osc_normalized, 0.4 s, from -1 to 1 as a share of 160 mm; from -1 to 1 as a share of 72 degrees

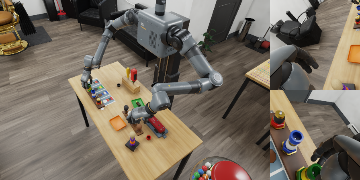R 510 -292 82, -10 -5 -99, 87 48 -11, 42, tips 17 17 123, 26 76 124, 6 76 124, -13 40 67. L 469 370 288, 0 0 -100, -76 65 0, 58, tips 17 -10 124, 27 -84 125, 6 -85 125, -13 -40 66. Base. Camera 813 811 1064, -42 -59 -69, -82 57 1

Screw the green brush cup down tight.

[-0.008, -0.012, -0.003, -0.003, -0.005, 0.445, 0.12, 0.000, 0.000, 0.000, 0.000, 0.000, 0.000, 0.000, 0.000, 0.000, 0.000, 0.000, 0.000, 0.000, 0.000, 0.000, 0.000, 0.000, 0.000, -0.21, 0.000, 0.000, 0.000, 0.000, 0.000, 0.000, 0.000, 0.000, 0.000, 0.000, 0.000, 0.000, 0.000, 0.000, 0.000]
